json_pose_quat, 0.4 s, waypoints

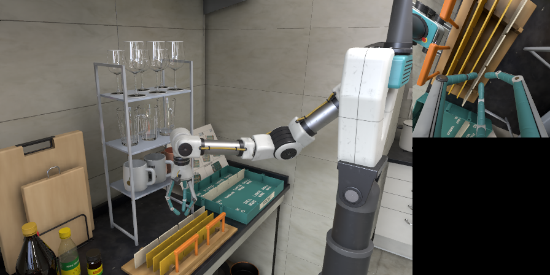R 574 86 117, 1 0 -100, 100 5 1, 21, tips 0 -17 199, 14 8 199, -15 9 199. Base. Camera -143 823 746, 60 -74 -31, -77 -63 1
{"arm": {"position": [0.574, 0.086, 0.117], "rotation": [0.004, 0.691, 0.723, 0.001], "gripper": 0.021, "thumb": [0.000, -0.017, 0.199], "index": [0.014, 0.008, 0.199], "middle": [-0.015, 0.009, 0.199]}, "base": [0.000, 0.000, 0.000]}

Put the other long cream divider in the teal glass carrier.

{"arm": {"position": [0.577, 0.134, 0.100], "rotation": [0.002, 0.689, 0.724, 0.003], "middle": [-0.016, 0.009, 0.200]}}
